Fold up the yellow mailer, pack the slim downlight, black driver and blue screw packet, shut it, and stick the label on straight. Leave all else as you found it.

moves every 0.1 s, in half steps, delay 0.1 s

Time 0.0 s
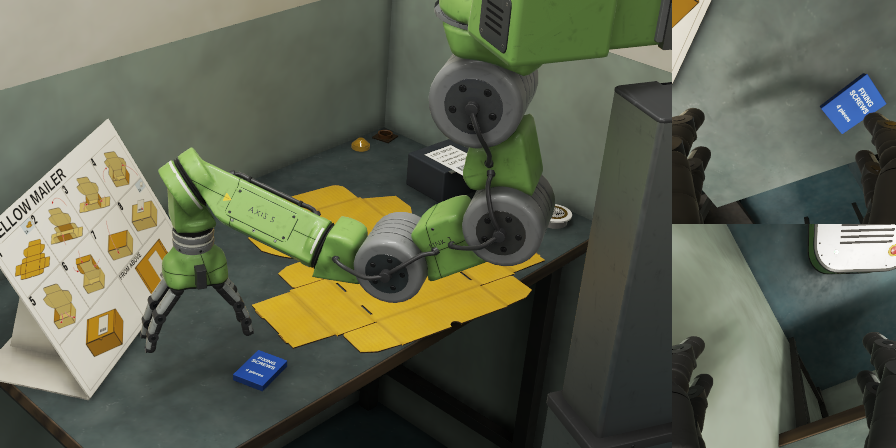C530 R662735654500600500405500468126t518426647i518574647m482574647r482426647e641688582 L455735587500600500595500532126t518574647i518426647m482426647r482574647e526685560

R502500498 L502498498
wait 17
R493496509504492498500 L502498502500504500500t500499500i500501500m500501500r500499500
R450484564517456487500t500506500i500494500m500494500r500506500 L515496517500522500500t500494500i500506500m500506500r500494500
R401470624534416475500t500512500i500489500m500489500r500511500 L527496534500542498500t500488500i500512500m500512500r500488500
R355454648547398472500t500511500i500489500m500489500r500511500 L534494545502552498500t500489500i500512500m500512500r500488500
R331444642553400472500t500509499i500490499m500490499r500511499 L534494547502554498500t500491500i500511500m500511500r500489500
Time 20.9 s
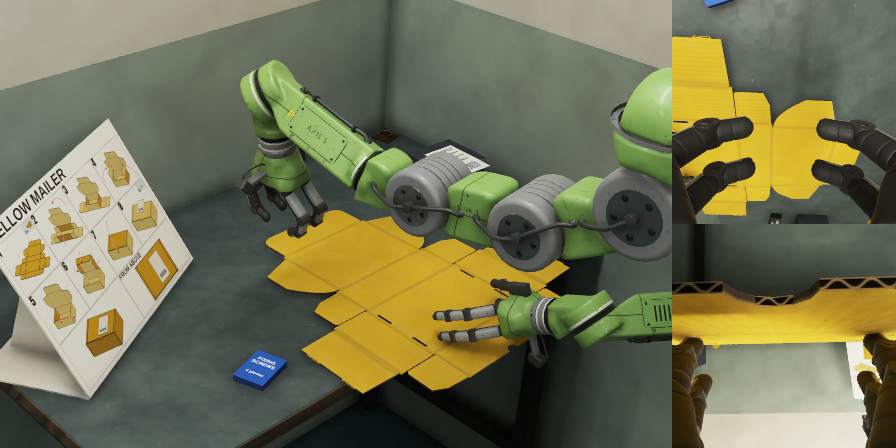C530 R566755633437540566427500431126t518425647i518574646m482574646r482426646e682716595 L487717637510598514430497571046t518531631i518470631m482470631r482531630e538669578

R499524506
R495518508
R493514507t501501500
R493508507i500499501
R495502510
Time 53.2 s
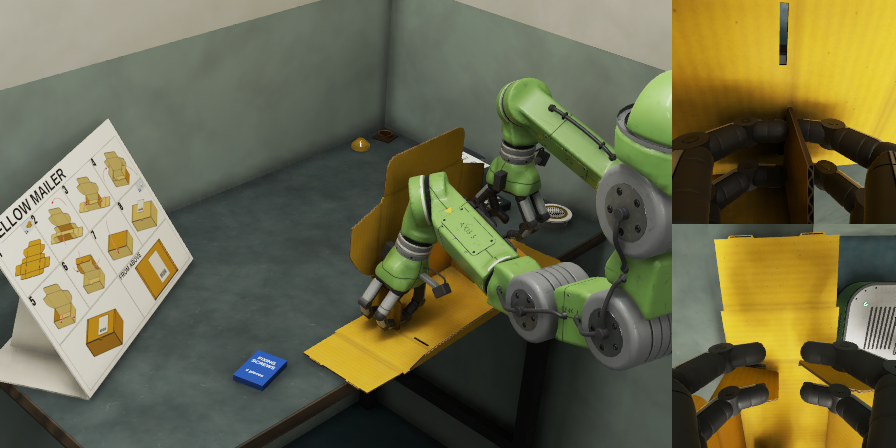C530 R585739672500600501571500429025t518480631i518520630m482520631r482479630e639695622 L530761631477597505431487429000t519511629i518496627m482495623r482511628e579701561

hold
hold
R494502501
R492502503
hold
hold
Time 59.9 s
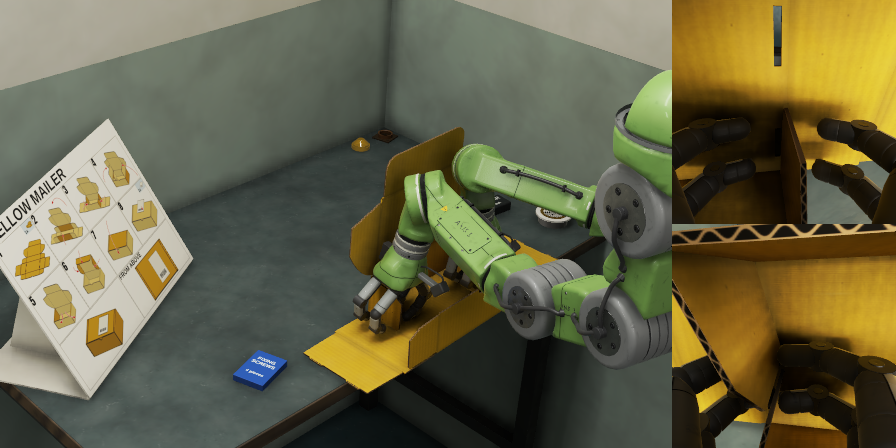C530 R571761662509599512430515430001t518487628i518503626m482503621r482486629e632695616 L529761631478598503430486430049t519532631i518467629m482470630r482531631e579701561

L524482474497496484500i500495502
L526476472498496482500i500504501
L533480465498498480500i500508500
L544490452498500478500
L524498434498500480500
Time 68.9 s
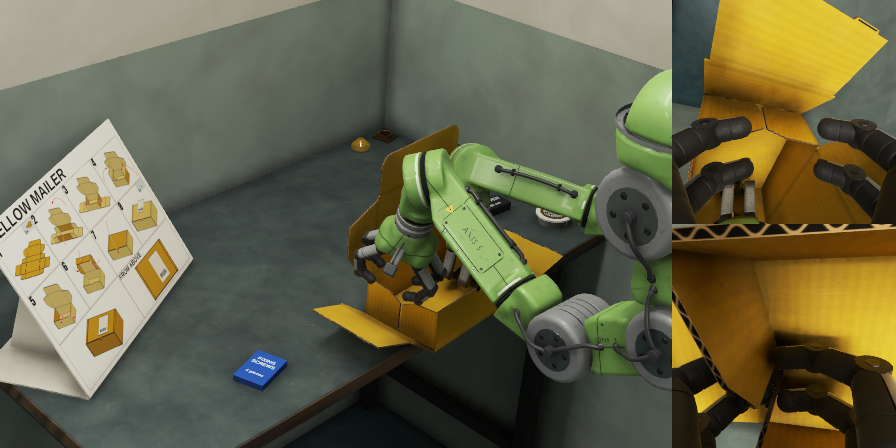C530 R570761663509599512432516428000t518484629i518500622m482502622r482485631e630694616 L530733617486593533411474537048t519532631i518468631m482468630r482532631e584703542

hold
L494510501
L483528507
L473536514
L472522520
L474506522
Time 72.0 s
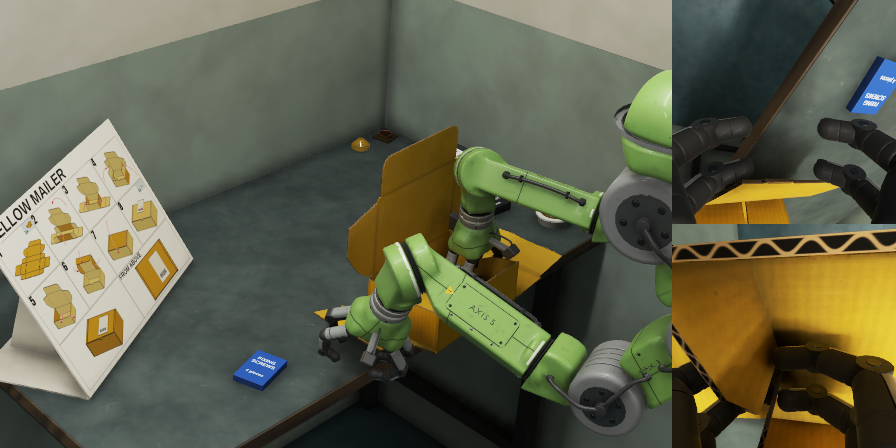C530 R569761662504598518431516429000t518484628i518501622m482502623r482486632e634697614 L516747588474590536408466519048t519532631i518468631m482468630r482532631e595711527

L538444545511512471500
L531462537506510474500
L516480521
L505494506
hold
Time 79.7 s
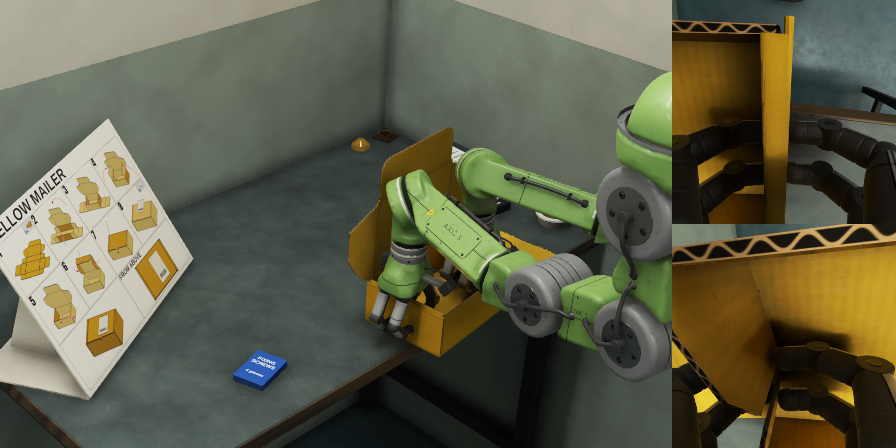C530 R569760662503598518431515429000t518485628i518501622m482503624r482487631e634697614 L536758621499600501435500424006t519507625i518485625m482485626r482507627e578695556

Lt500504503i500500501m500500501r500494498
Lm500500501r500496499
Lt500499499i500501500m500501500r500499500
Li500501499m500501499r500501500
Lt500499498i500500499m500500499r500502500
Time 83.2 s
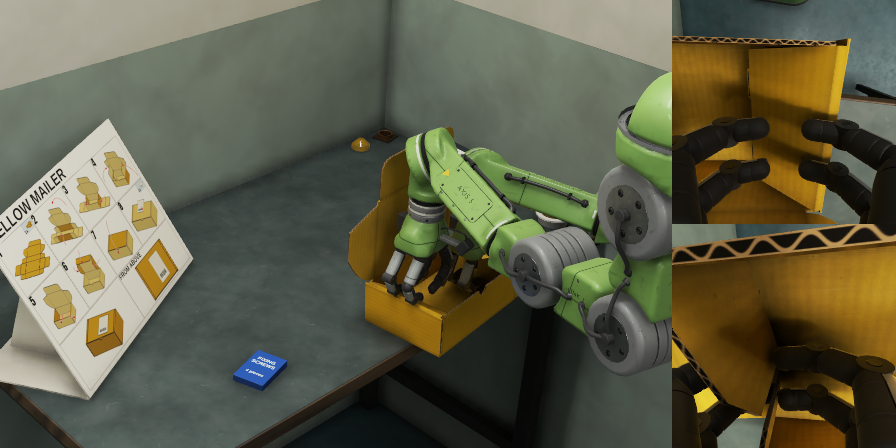C530 R569760662503598518431515429000t518485628i518501622m482503624r482487631e633697614 L541744627496600498435496424023t518520630i518481630m482481630r482520631e579688562

hold
Li500499500m500499500r500503502
L498520496t500508504i500493500m500493500r500509501
L497494494507500493500t500516504i500488500m500488500r500516501
L484486481t500519504i500489500m500489500r500518500
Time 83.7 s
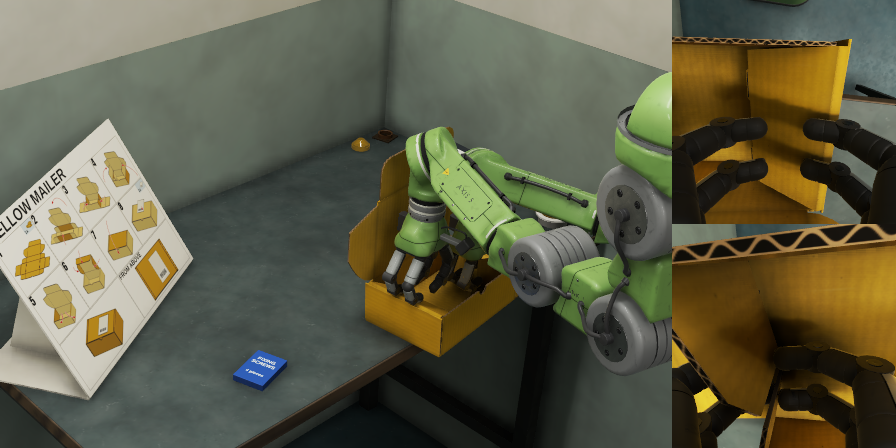C530 R569761662503598518431515429000t518485628i518501622m482503624r482487631e634697614 L542744627497600497435496424029t518522632i518478630m482478630r482523631e579687562

L465492461t500517502r500515499
L467504459r500503499
L482504478t500498498r500495499
Lt500492496
Lt500492497
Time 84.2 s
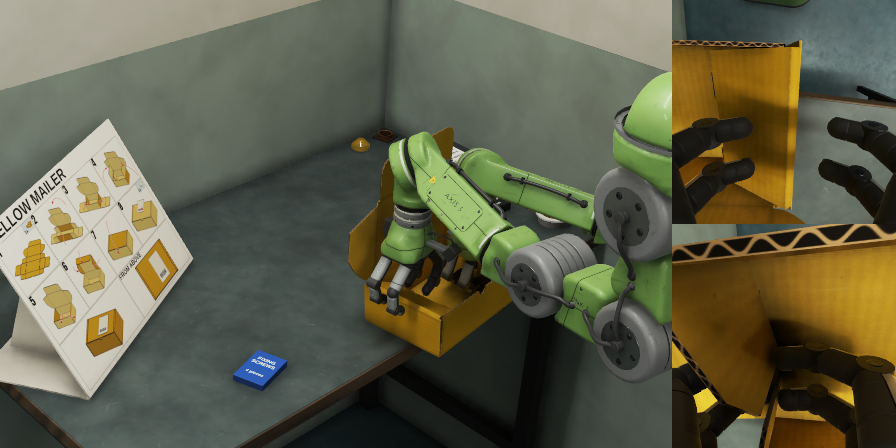C530 R569761662504598518431516429000t518485628i518501622m482503624r482487631e634697613 L536742621500600500435500424053t518538633i518469630m482469630r482535631e578688557

hold
hold
Lt500499500r500499500
L498502500
hold
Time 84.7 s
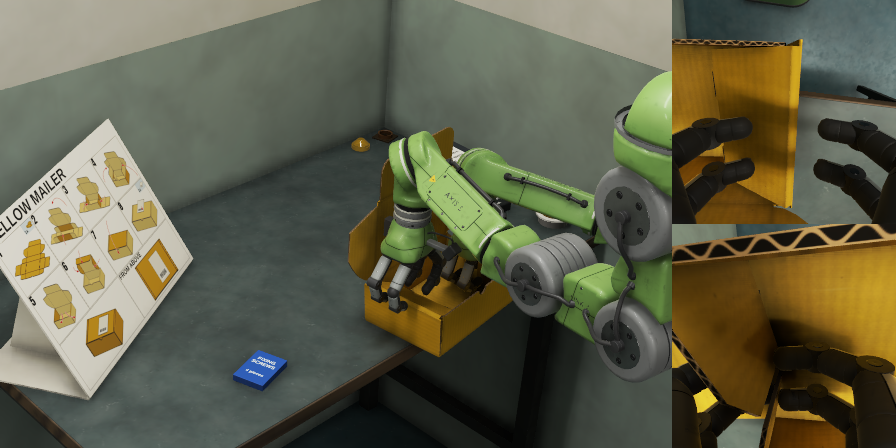C530 R569761662503598518431515429000t518485628i518501622m482503624r482487631e634697613 L536742621499600500435500424047t518532631i518469630m482469630r482532631e578688557

L498502500
hold
hold
L502520504
L505540506
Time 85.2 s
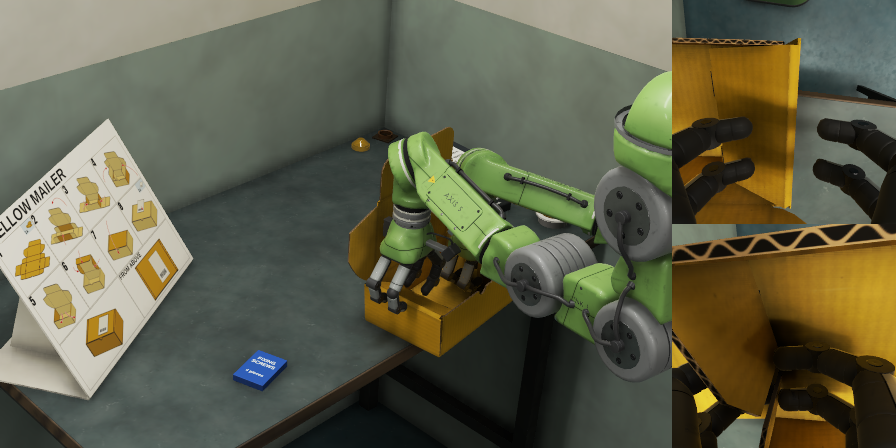C530 R569761662503598518431515429000t518485628i518501622m482503624r482487631e634697613 L536743621499600500435500424047t518532631i518469630m482469630r482532631e578688557

L509552511
L509554511
L505558506
L502552500i500500501
L500534500i500500501m500500501
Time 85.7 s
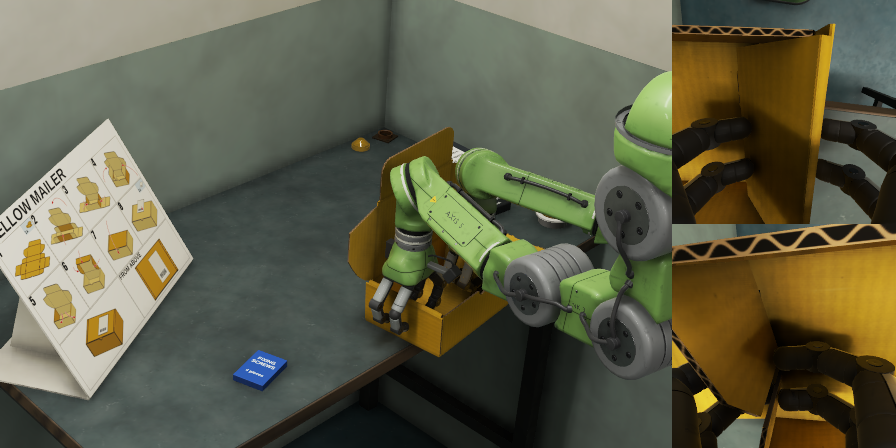C530 R569761662503598518431515429000t518485628i518501622m482503624r482487631e634697613 L538755623500600500435500424047t518532631i518468630m482468630r482532631e578692558

Re504506498 Le500514498
hold
hold
L498500498t500498500r500498500
L494500496t500493500r500492500
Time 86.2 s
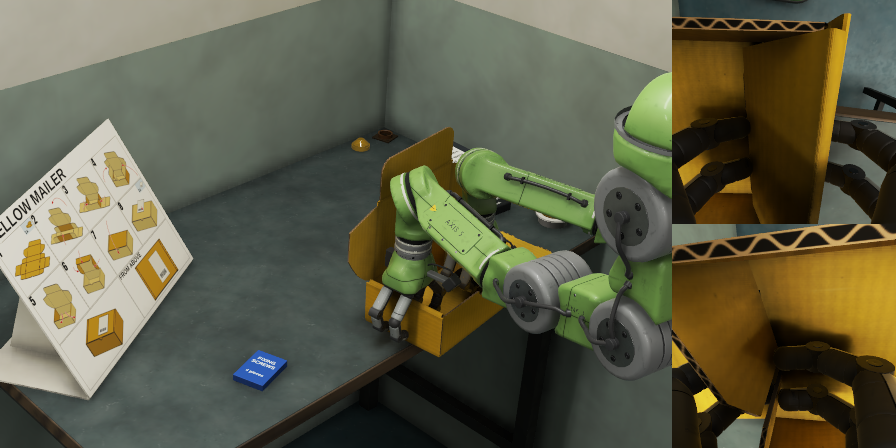C530 R569761662503598518431515429000t518485628i518501622m482503624r482487631e634697613 L538758623500600500435500424048t518531631i518468631m482468631r482532631e578695558

L495498494t500489500r500488500
L495498494t500488500i500501500m500501500r500488500
L495498494t500490500r500489500
L495496494t500493500i500502500m500502500r500495500
L494496496t500501500r500499500
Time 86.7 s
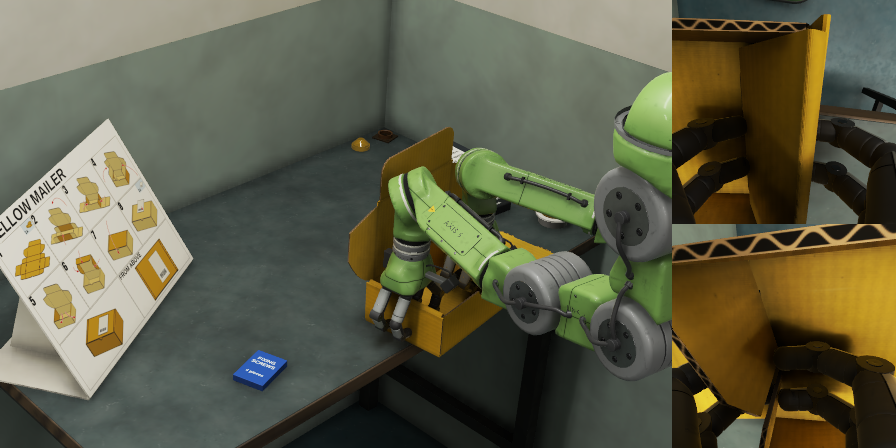C530 R569761662503598518431515429000t518485628i518501622m482503624r482487631e634697613 L537758622500600500435500424036t518517631i518465632m482465632r482517631e578695557

L494498496t500506498i500509498m500509498r500496497
L494500496
L494502496t500503499i500509497m500509497
L494506496i500505497
L494510496t500498499i500506497m500506497r500497499
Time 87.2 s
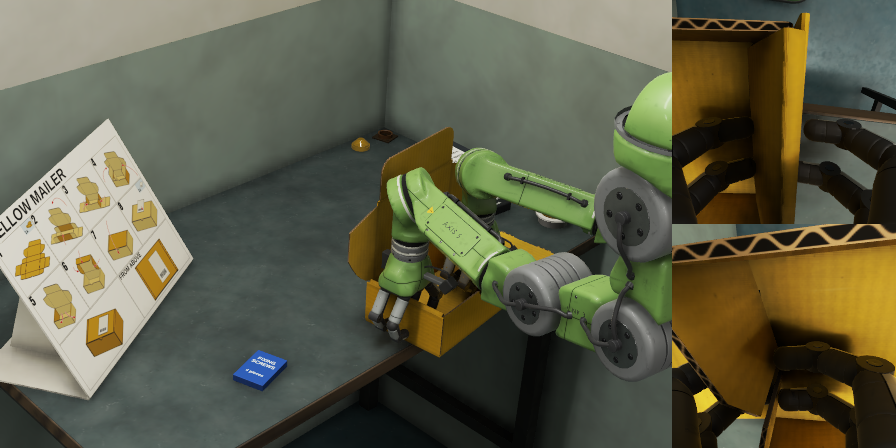C530 R569761662503598518431515429000t518485628i518501622m482503624r482487631e634697613 L536758621499600500435500424034t518521629i518472630m482472631r482513628e578695556

L494512496t500497499i500506497m500506497r500496499
L496514496t500496499i500506498m500506498r500495499
L498516498t500496500i500506499m500506499r500495499
L498516500t500496499i500506499m500506499r500495499
Lt500495499i500507499m500506499r500495499
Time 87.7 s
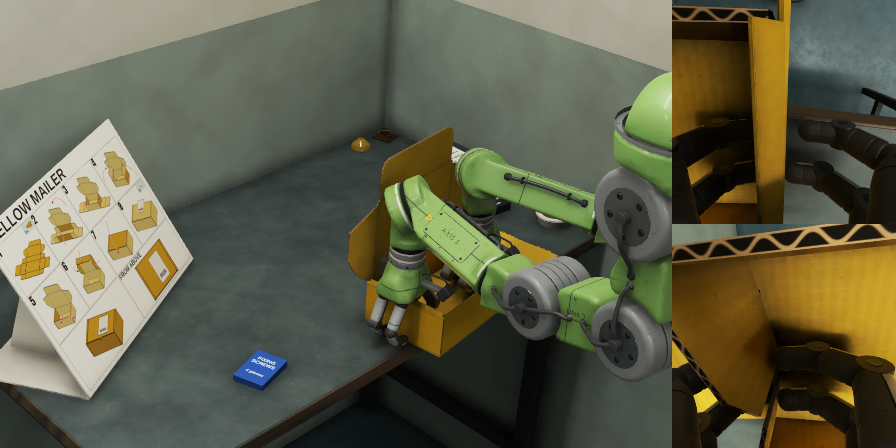C530 R569761662503598518431515429000t518485628i518501622m482503624r482487631e634697613 L535761620499600500435500424023t518517629i518478628m482478628r482507627e578697556

L500504500t500495499i500507499m500507498r500494498
L500502500t500495499i500507498m500507498r500493498
Lt500495499i500508498m500508498r500492497
Lt500495498i500508497m500508497r500491496
L500504500i500508497m500508497r500490496
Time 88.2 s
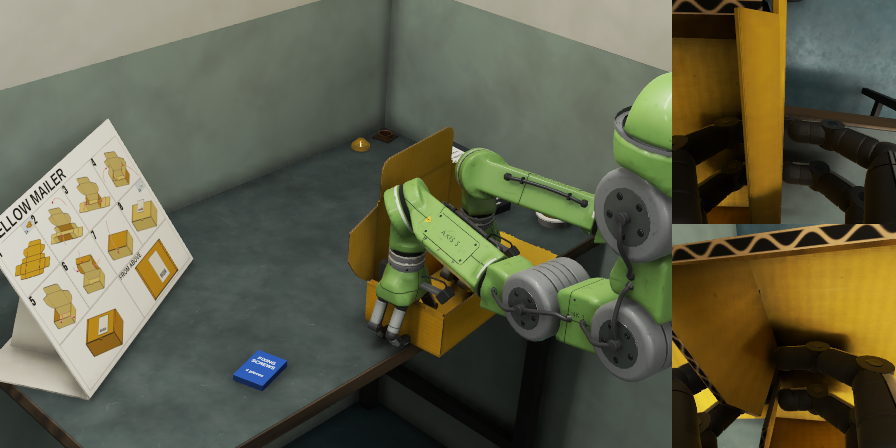C530 R569761662503598518431515429000t518485628i518501622m482503624r482487631e634697613 L535762620499600500436500424010t518509627i518484627m482484628r482505627e578697556

L502510502t500506504i500502503m500502503r500510504
L502518502i500502504m500503504r500511504
L502526502i500502504r500512504
L500526498i500501504m500501503r500505501
L496526496m500499504r500500501
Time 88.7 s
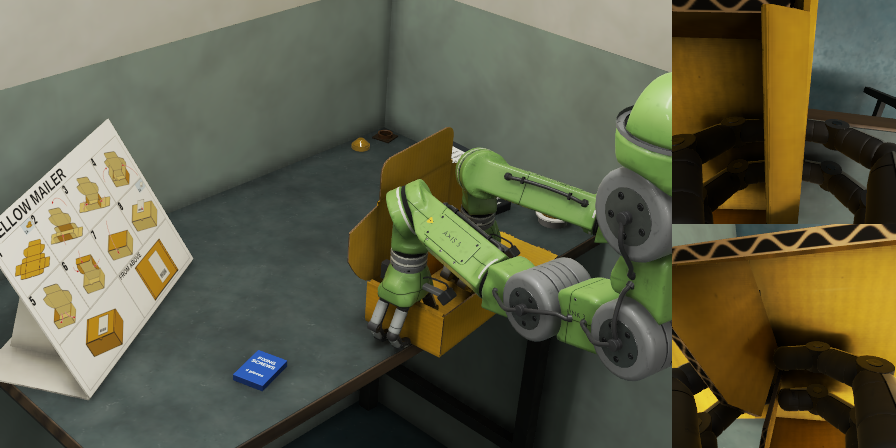C530 R569761662503598518431515429000t518485628i518501622m482503624r482487631e634697613 L536763621499600501435500424010t518514630i518488628m482488628r482516631e578697556

Li500498506m500498505r500498500
Li500497506m500497505
Li500496506r500498499
L496524496t500503500i500492506m500492505r500502499
L496508498t500505500i500488507m500488506r500505500
L496492502500500502500i500486507m500486506
L495486508511500515500i500486506m500487505
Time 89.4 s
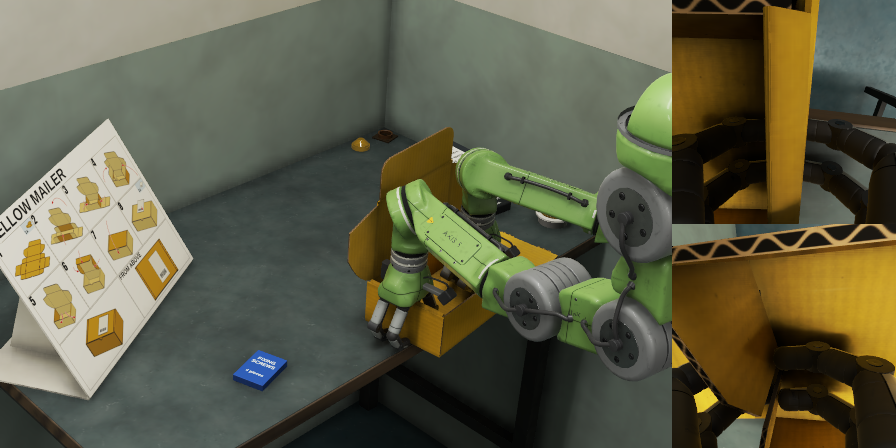C530 R569761662503598518431515429000t518485628i518501622m482503624r482487631e634697614 L536762621499600501435500424014t518517630i518487629m482487630r482516630e578697556

L495486510522500528500i500489503m500491502
L495488508525500532500i500494501m500501498
L494490505526500530500i500498500m500505497
L494492505524500528500i500502499m500506497
L494494503520500524500i500507497m500505497
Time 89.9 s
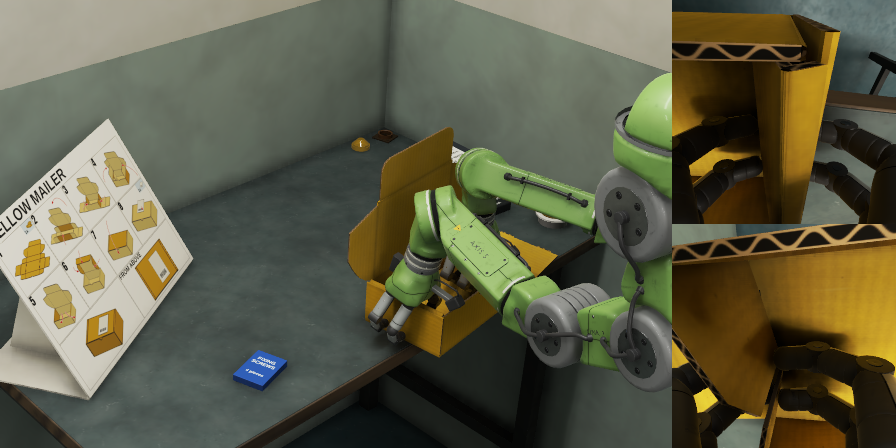C530 R569761662503598518431515429000t518485628i518501622m482503624r482487631e634697613 L534759623480596517435500424031t518519630i518473635m482476633r482519631e585702546

L496496504513500515500i500507496
Li500506497m500503498
Li500505498m500503499
Li500504498m500501500
Li500504498m500500501
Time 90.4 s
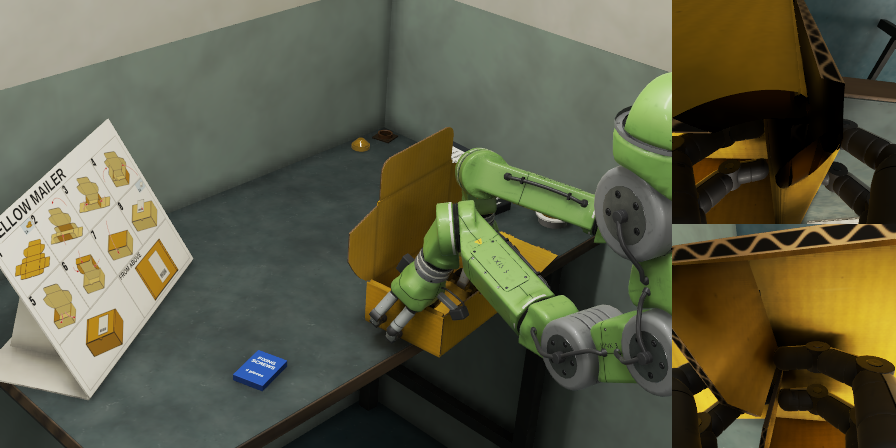C530 R569761662503598518431515429000t518485628i518501622m482503624r482487631e634697613 L533758624469591526435500424025t518519630i518479631m482481630r482519631e589705541

Lt500498500i500502499m500503501r500497500
L498502498t500496500i500501500m500505500r500495500
Lt500496500m500505500r500495500
L498502498t500496500m500500499r500496500
L498504498t500499500m500501499r500499500
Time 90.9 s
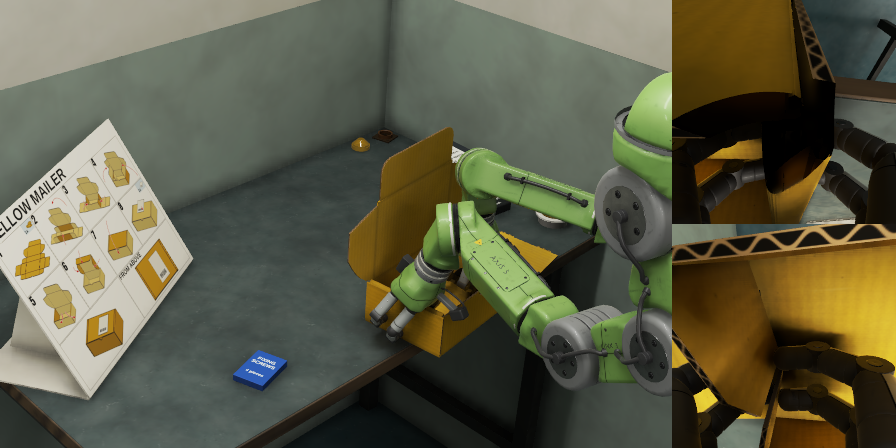C530 R569761662503598518431515429000t518485628i518501622m482503624r482487631e634697613 L533758624469591526435500424020t518516630i518480631m482484631r482515631e589705541

L498510498502500502500t500498498i500507497m500508496r500494497
L498514500t500494495i500516492m500517491r500486492
L498516502504500504500t500488492i500522487m500523486r500480486
L498514502506500504500m500519487r500483488
L498518502506500504500t500495497i500512493m500516491r500485491
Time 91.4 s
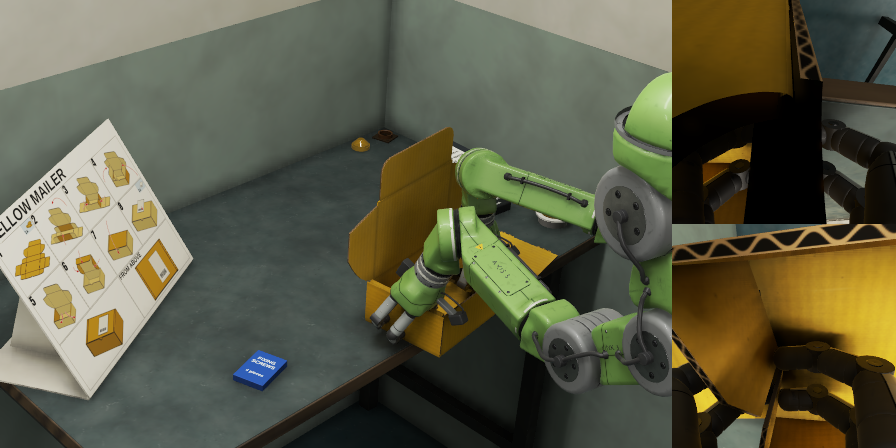C530 R569761662503598518431515429000t518485628i518501622m482503624r482487631e634697613 L533759624467590528435500424006t518510627i518488627m482489628r482510628e590706540

L496522502504500504500t500496498i500510495m500514492r500487492
Lt500497499i500509496m500513493r500488493
Lm500512494r500489494
L496522500502500504500t500498499i500507497m500511494r500490494
Lt500498500m500510495r500491495
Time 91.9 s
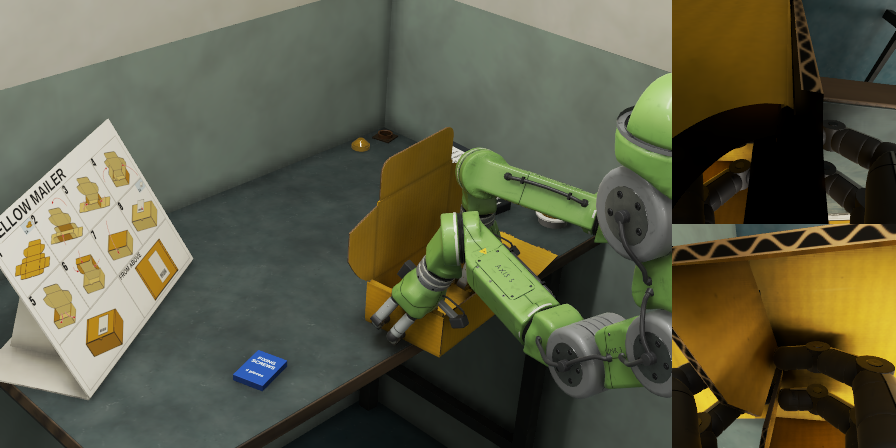C530 R569761662503598518431515429000t518485628i518501622m482503624r482487631e634696614 L532760624466589530435501424006t518510626i518489626m482489628r482510628e590707539

Li500506498
Lr500491496
L496524500503500508500t500499500m500509496
L498526502509500513500i500505498r500492496
L498528500511500513500
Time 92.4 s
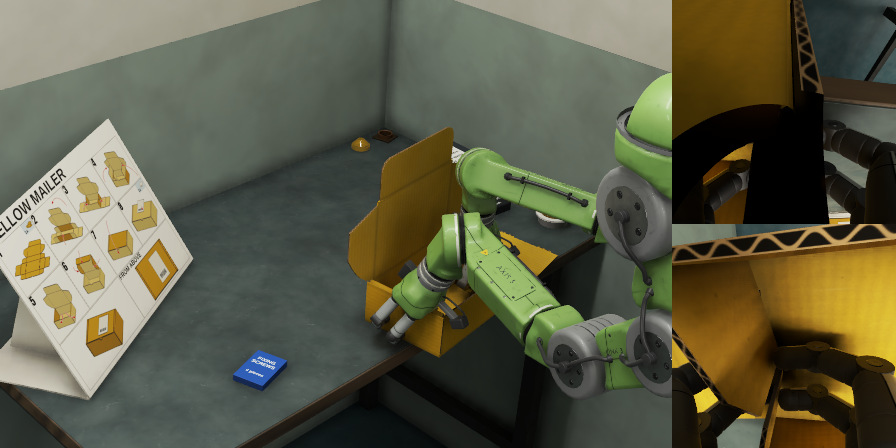C530 R569761662503598518431515429000t518485628i518501622m482503624r482487631e634697614 L532760624464588531435500424006t518510626i518489627m482489628r482510628e591707538

L498528500507500511500r500492496
Lm500508496
Li500504499r500493497
Lm500507496
Lt500499500i500502499m500504498r500497498
L498528502t500501500i500501500m500501500r500499500
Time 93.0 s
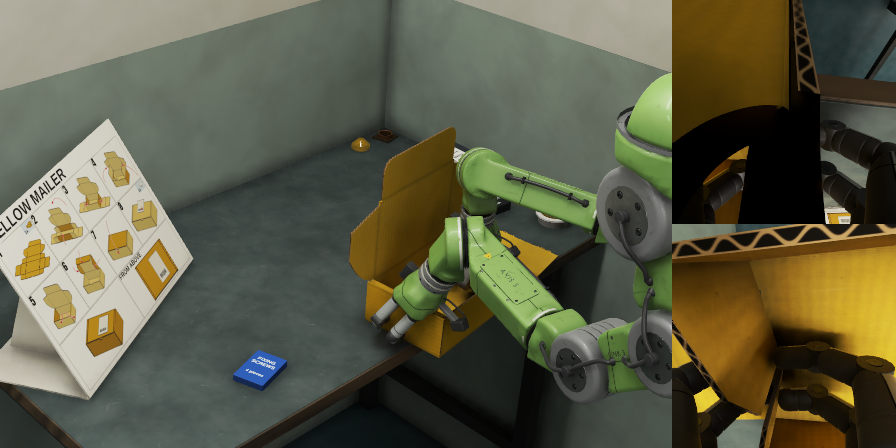C530 R569760662503598518431515429000t518485628i518501622m482503624r482487631e634697613 L532759624463587533435501424006t518510626i518489627m482489628r482510628e591708537

L498528504503498508500i500499500m500499500r500501500
L498528504503498506500t500502500i500498500m500498500r500502500
L500522502500498502500t500502500i500497500m500498500r500502500
L502510500494498498500t500504500i500496500m500497500r500503500
L502500498492498495500t500506502i500493502m500493501r500507501
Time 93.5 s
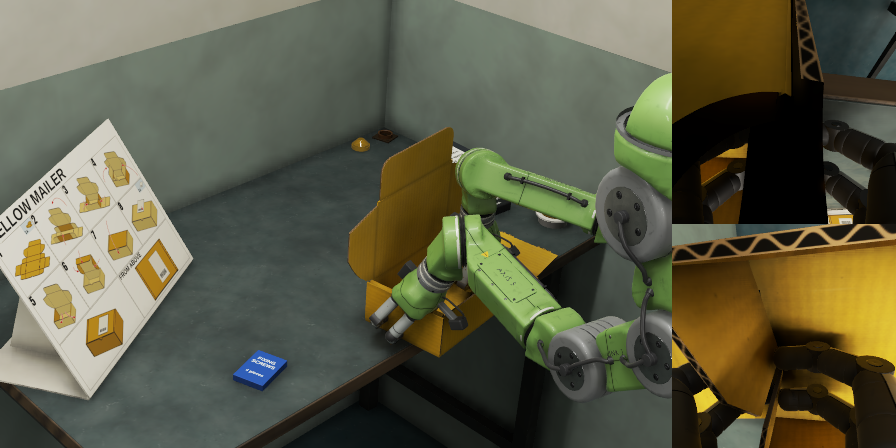C530 R569761662503598518431515429000t518485628i518501622m482503624r482487631e634697614 L532759625465588532435501424010t518513627i518487627m482487629r482512628e591707538

L502488500492498495500t500506503i500494503m500493502r500507502
L502484500494500496500t500505503i500495503m500494502
Li500497502m500497501r500503501
Li500498501r500502501
Li500498501
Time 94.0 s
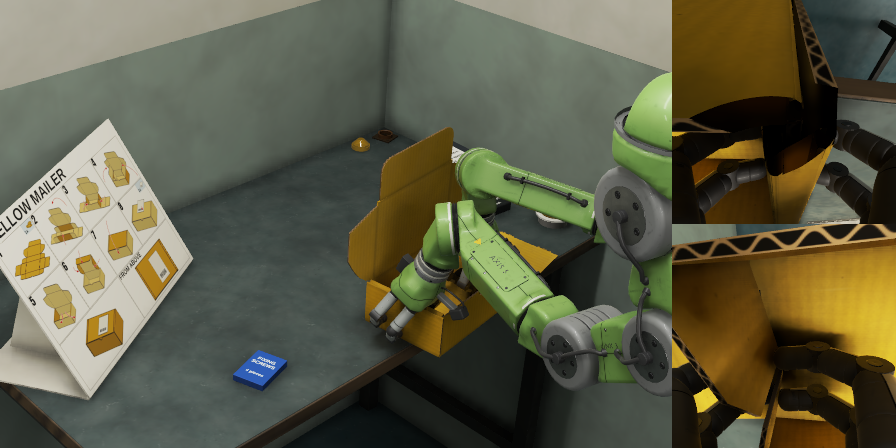C530 R569761662503598518431515429000t518485628i518501622m482503624r482487631e634697613 L533758624469591526435500424026t518520630i518478630m482479631r482520630e589705541

hold
Lt500498500m500501500r500499500
L498504500t500495501i500501500m500505500r500495500
L498508500i500501499
L498510500t500497500m500501500r500495500
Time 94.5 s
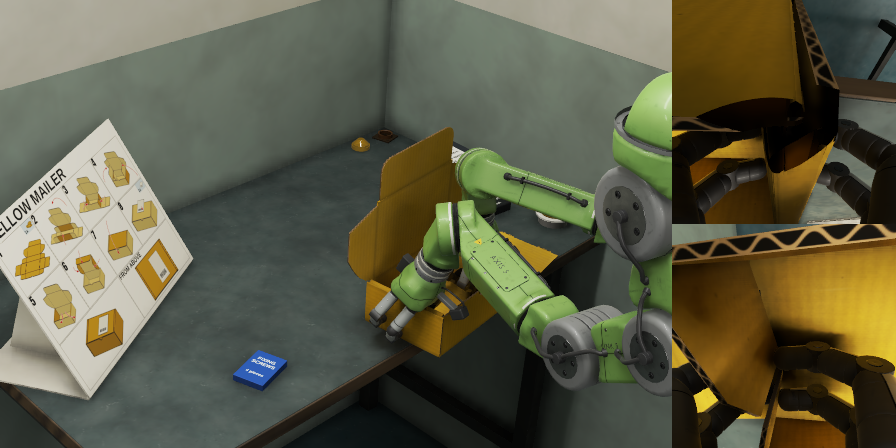C530 R569761662503598518431515429000t518485628i518501622m482503624r482487631e634697613 L533758624469591527435500424027t518519630i518476631m482480631r482519630e589705540

L498508500500500502500t500498500m500498500r500496500
L494506503502502502500t500498500m500498500r500497500
L489502509502506502500t500498500
L487500513504510504500t500500498i500504498m500505498r500497498
L485500515505512506500t500496496i500512495m500513494r500490494
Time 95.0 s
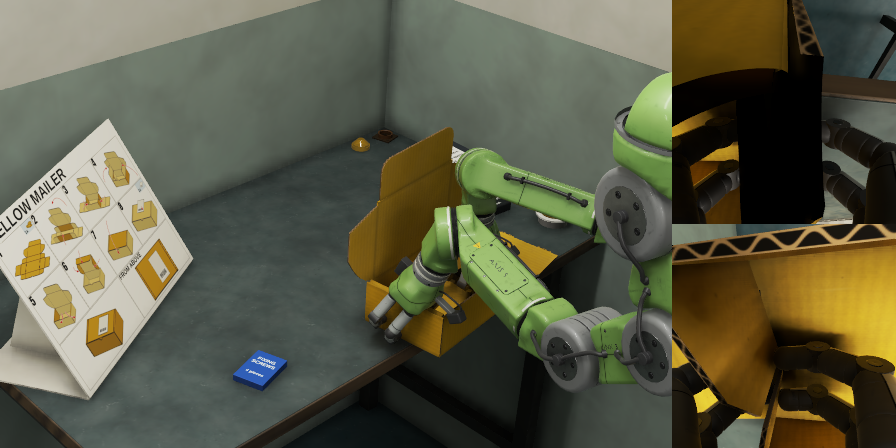C530 R569761662503598518431515429000t518485628i518501622m482503624r482487631e634697613 L531759625468591528433500426021t518514631i518477630m482480631r482513630e589706541

L489502511507508509500t500490493i500520490m500520489r500482489
L493500507511504509500t500488492i500521488m500520487r500480486
L499504506513502511500t500492495i500515492m500515490r500482488
L500510504511502513500t500495497i500513493m500515491r500482488
L500516502513500513500t500495498i500512494m500514491r500483488
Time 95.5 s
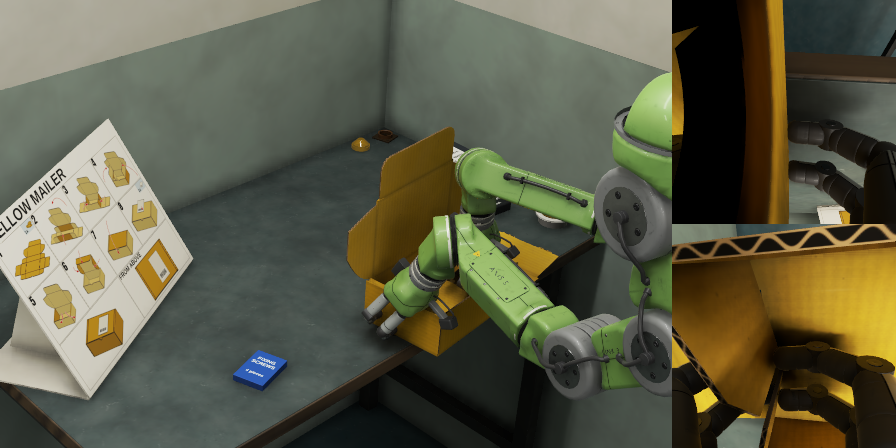C530 R569761662503598518431515429000t518485628i518501622m482503624r482487631e634697613 L529759627464586536430500429006t518509626i518487626m482489627r482510629e590708538

L500524502515500515500t500497499i500510496m500512493r500485490
L500534502515500517500t500498500i500508497m500510494r500487492
L500542504514500519500t500499500i500506498m500508495r500489493
L500546504513500517500t500500501i500504499m500506496r500490494
R500530496496498498500 Lt500501501i500503500m500504497r500492495
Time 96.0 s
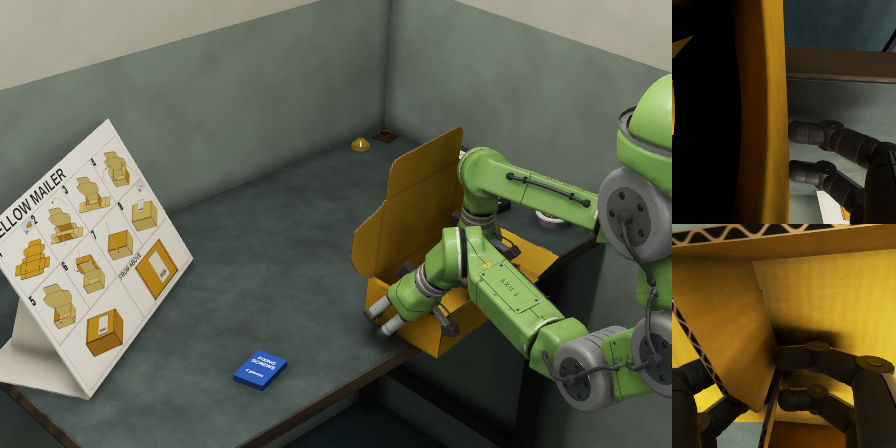C530 R569760661502598519431515429000t518485628i518501623m482503623r482487631e634697613 L529758627460580544429502430006t518509626i518487626m482489628r482511629e593710534

Li500502500
R502530498 Lt500501501i500501500m500503498r500493496
hold
Lt500502501i500501501m500501499r500496498
Lt500506502i500498502m500497501r500503500
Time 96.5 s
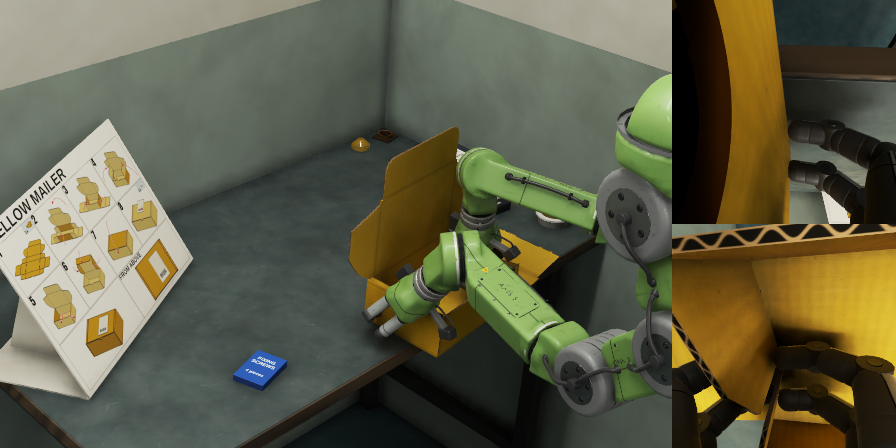C530 R569760662503598518431515429000t518485628i518501622m482503623r482487631e634697614 L529758627461580545427503432009t518510627i518486627m482488628r482510629e593710534

Lt500510503i500494503m500492502r500509501
Lt500509502i500494503m500492502r500511502
Li500495503
Li500497502r500504501
Li500498501
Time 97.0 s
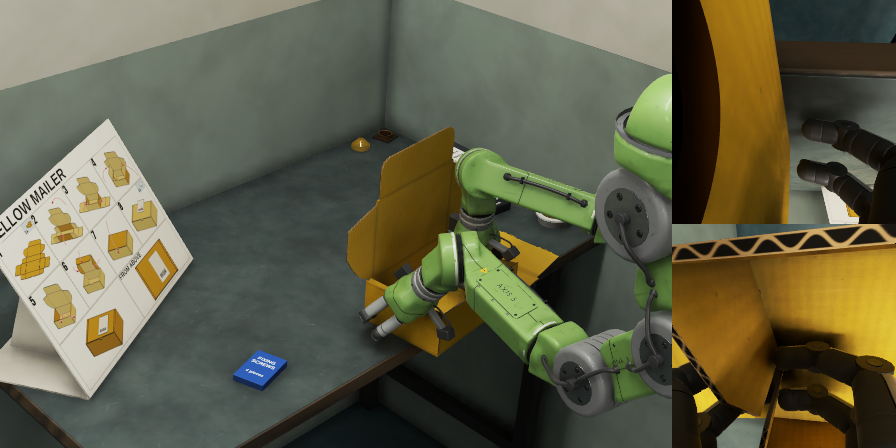C530 R569761662503598518432515429000t518485628i518501622m482503624r482487631e634697614 L528758628461579546426503432026t518520630i518479631m482480630r482520630e593710534

hold
L508534499497490508500
L510522499488490499500
R504524496 L508512499481490492500
L506502501477492490500
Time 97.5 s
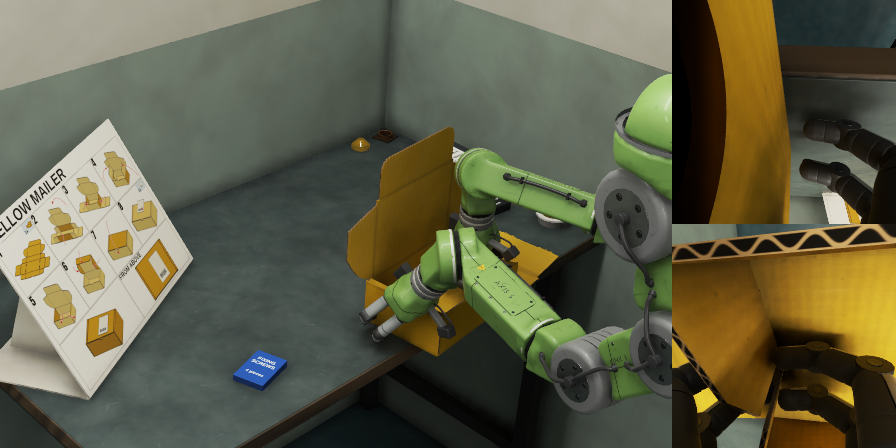C530 R569761662504598518432516429000t518485628i518501622m482503624r482487631e634697614 L529759627464583543427503432027t518521630i518479630m482480630r482521631e592709535

L504494502479494490500
L502490502485496491500
L500490500
Li500501500
L500500500498500500500i500502499
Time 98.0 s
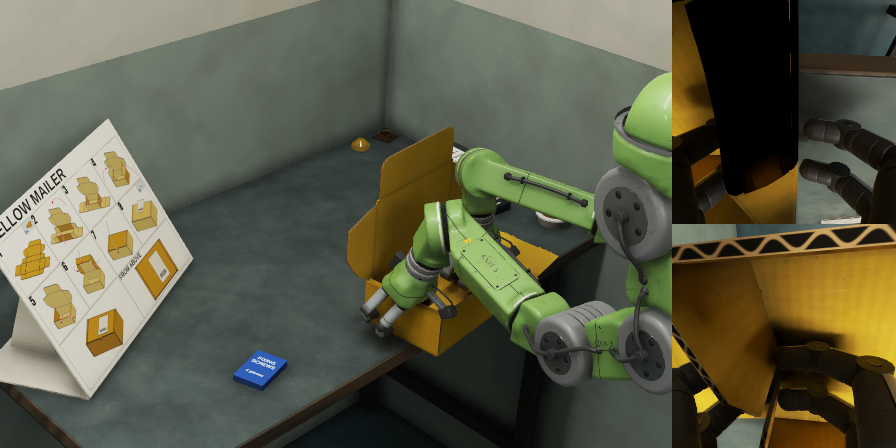C530 R569761662503598518432515429000t518485628i518501622m482503624r482487631e634697613 L530758627471591529429500429029t518521630i518477632m482480630r482521631e587705543

hold
Li500503499
L500500500i500503499
L507496493506500501500
L517490483514498501500i500503498
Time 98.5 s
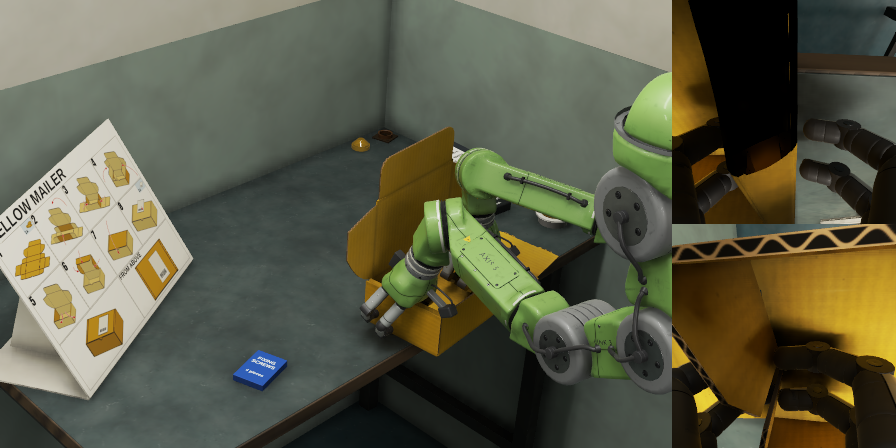C530 R569761662503598518432515429000t518485628i518501622m482503624r482487631e634697613 L530758627471591529429500429028t518521630i518478631m482480630r482521631e587705543

L524486476518498502500
L526484474518498502500
L520488482514500501500i500502499
hold
hold
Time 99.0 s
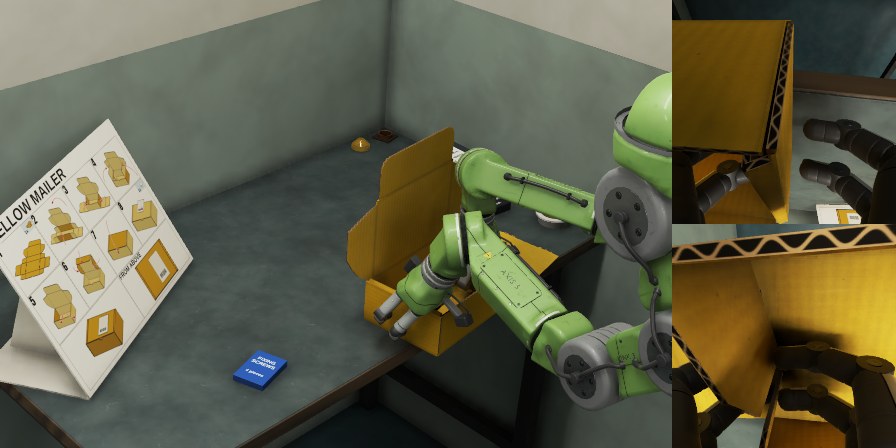C530 R569761662503598518432515429000t518485628i518501622m482503624r482487631e634697613 L536754622469586540430508429026t518521630i518479630m482480630r482521631e594707532

hold
Lt500499500i500501500m500501500r500499500
Lt500495501i500500501m500505501r500495500
L498500500i500499501
Lt500496500m500505500r500495500
